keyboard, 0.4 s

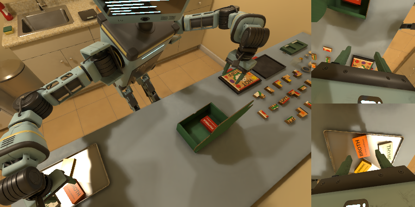R -366 632 36, 0 100 0, -68 0 -74, 70. L 371 512 516, 0 100 0, -56 -1 83, 70. Base. Camera 1584, -1 82 57, 100 2 0

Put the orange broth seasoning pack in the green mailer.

R> f26 w1
